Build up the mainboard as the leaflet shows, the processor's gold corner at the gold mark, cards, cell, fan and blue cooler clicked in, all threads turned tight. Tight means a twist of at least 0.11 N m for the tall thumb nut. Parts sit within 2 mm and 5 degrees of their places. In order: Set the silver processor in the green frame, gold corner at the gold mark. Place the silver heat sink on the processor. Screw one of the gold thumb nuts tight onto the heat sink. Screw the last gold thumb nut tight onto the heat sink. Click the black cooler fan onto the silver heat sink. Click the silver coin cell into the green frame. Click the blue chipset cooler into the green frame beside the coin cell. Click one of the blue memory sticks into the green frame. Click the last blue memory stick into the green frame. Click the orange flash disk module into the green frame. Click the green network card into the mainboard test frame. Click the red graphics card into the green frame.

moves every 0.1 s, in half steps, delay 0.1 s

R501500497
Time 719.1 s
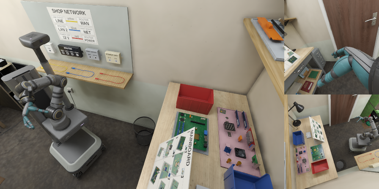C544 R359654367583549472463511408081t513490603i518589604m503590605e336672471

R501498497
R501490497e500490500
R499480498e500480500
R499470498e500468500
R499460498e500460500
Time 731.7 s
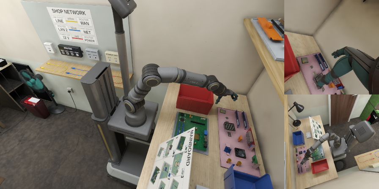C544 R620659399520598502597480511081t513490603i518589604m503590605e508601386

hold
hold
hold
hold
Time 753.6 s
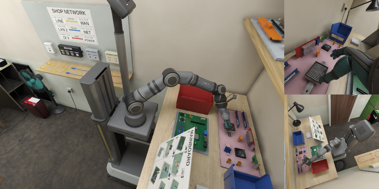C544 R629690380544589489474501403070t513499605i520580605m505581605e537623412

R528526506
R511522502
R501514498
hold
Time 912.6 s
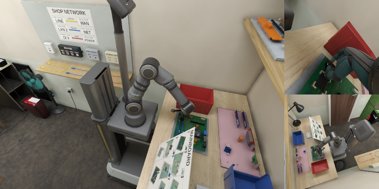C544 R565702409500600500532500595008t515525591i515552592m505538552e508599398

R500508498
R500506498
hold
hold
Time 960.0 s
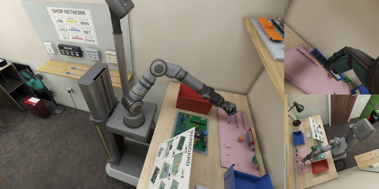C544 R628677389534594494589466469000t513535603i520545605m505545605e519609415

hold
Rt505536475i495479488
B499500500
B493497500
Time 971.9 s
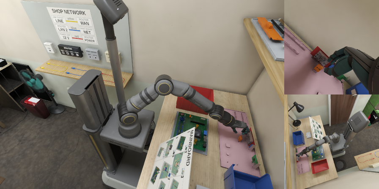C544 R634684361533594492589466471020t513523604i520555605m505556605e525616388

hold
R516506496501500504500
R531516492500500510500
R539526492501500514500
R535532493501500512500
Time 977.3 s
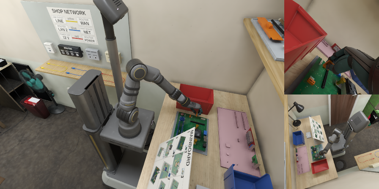C544 R583688400529595492590470467000t513533603i520546605m506546605e491597394

R475510516
R487512507499500504500
R497512503
R500510500
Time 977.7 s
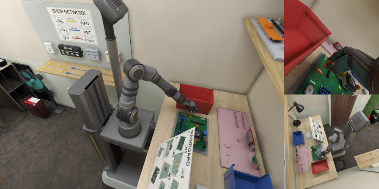C544 R577690404525596491591474467000t513533603i520546605m506546605e489597393

R502506500
R501504498
hold
R501502498
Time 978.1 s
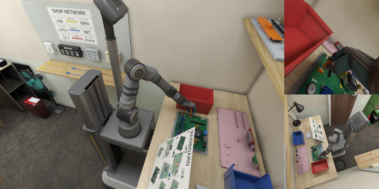C544 R577691404524597491591474467000t513533603i520546605m506546605e490597394

hold
hold
R500500498
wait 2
R500506498502498501500
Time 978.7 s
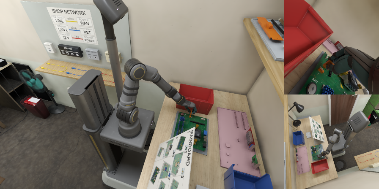C544 R577692404524597491591474467000t513533603i520546605m506546605e490597395

R500510498503498503500
R499512496
R500510498502500501500
R500510498
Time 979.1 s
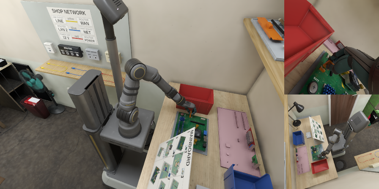C544 R577693404523597492591476468000t513533603i520546605m506546605e490598395

R501510498
R501510498
R501512498
hold
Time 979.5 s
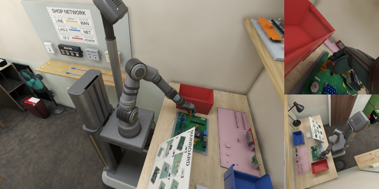C544 R577694404523597493591476467000t513534603i521546605m506546605e491598396

Rt507537474i494477487
hold
hold
R501504498
R503498497
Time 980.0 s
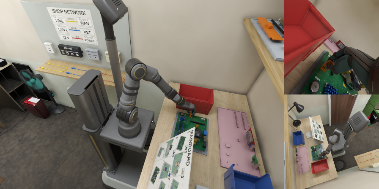C544 R577694404523597493591476467000t513534603i520546605m506546605e491598396

R503506495
R501514496
R500514498
hold
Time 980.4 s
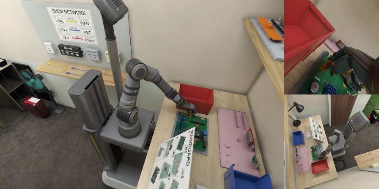C544 R577695404523597493591476467000t513534603i520546605m506546605e491598396

hold
hold
R501508498
R501512498
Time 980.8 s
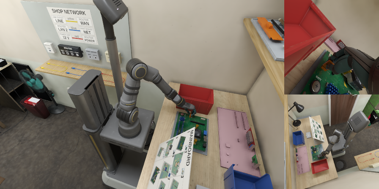C544 R577696404523597493591476467000t513534603i520546605m506546605e492598397

R501516498
R502520500
R502520500t506538473i495478488
R502520500
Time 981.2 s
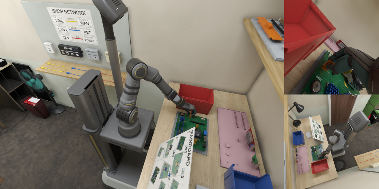C544 R577696404524597493591475467000t513534603i520546605m506546605e492599398

hold
R501520498
hold
hold
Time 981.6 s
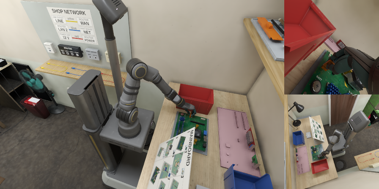C544 R577696404524597493591475467000t513534603i520547605m506547605e492599398

R501514498
R501508498
R500504498500500500500
R500500498
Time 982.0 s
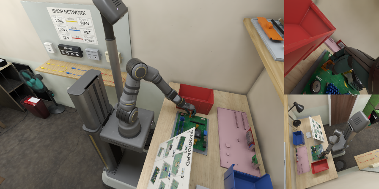C544 R577696404524597493591476467000t513534603i520547605m506547605e492599397

R500498498
R500496498
hold
hold
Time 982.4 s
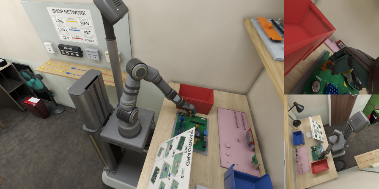C544 R577696404524597493591475467000t513534603i520547605m506547605e492598397

hold
R503498497
Rt504530482i496482491m498483490
R503498497t501512496i499494498m499494498
Rt500499500i500501500m500501500
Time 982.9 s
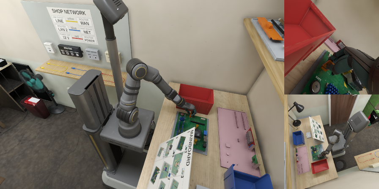C544 R577696404524597493591475467001t513533603i520546605m506546605e492598397

Ri499502500
Rt500500499i499502500m500502499
Rt500499499i500502500m500502500
Rt500496500i500505500m500506500
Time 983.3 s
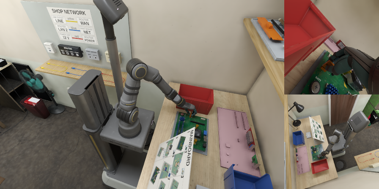C544 R578696404524597493591475467006t513530604i519549606m506549605e492598397

Rt500494500
Rt500495501
hold
R500496498
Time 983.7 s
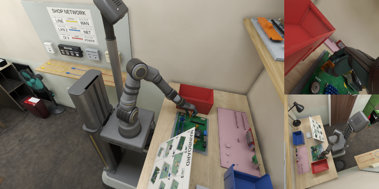C544 R578696404524597493591475467017t513525604i520553606m506554605e492598397

R500482498
R501468494t500499500i500502500m500501500
R501460471498500492500
R502460442494500485500
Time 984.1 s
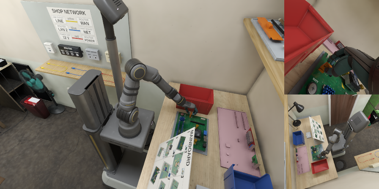C544 R578692403524597493591475467019t513524604i520555606m506555605e490597394

R507466414489502480500
R517470395486502479500
R527474386483502480500
R537474384481502482500
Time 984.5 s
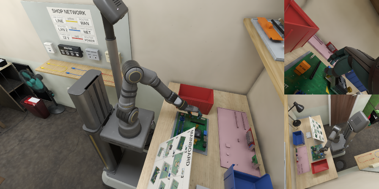C544 R580685387536592486587461469020t513523604i520556606m506555605e487595387

R544474386479504491500
R551474391481504497500e531508517
R558476393480504501500
R563476396480502503500
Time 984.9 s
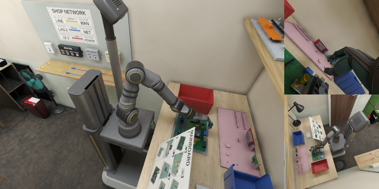C544 R589681366541588474584453473020t513523604i520556606m506555605e491596386

R567476397480504503500
R572474400482504502500
R577476405482502502500
R581476410484502504500
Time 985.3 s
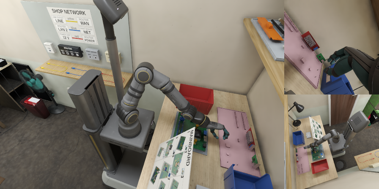C544 R602676347538585463584452477020t513523604i520556606m506555605e501600391

R583478418485502508500
R585478427487502514500
R582478441490502519500
R574480451493500522500
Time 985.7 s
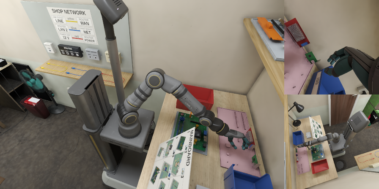C544 R617672332532583454587456480020t513523604i520556606m506555605e515607390

R560484460494500524500
R546488468493500522500
R528492481496500516500
hold
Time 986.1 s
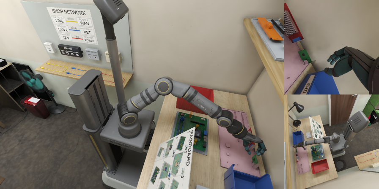C544 R626669325520585451593467481020t513523604i520556606m506555605e526618388

hold
hold
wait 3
R498500500
hold
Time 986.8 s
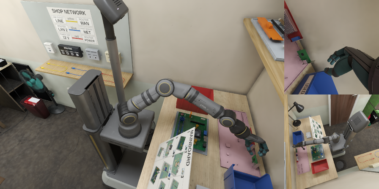C544 R628669324517585450594470481020t513523604i520556606m506555605e527619387

hold
R500498500
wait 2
B500505500
B501517500
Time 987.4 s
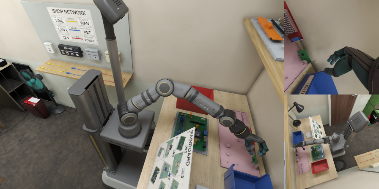C544 R628669324517585451594470481020t513523604i520556606m506555605e527619387

B502532500
B502542500
B502541499
B502530499
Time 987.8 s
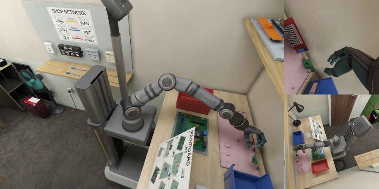C544 R633669337517585451594470481020t513523604i520556606m506555605e532619398

hold
hold
hold
hold
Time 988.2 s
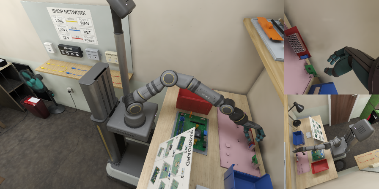C544 R635669341517585451593470481020t513523604i520556606m506555605e534619404

hold
hold
hold
R505512488499500502500
R513524476497500505500
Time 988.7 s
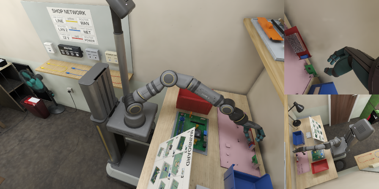C544 R635669341517585450594470481020t513523604i520556606m506555605e534619405

R521542460498500507500
R526552448498500507500
R529558443496500507500
R528558446496500507500
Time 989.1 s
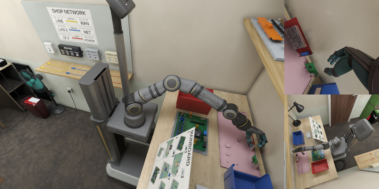C544 R638675336514585449595473482020t513523604i520556606m506555605e539626400

R522554457495500505500
R517548469497498505500
R510538483
R504526491
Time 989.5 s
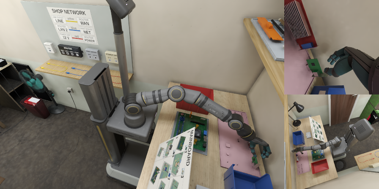C544 R643686327510584447596477482020t513523604i520556606m506555605e545637392

R499514496
hold
hold
hold
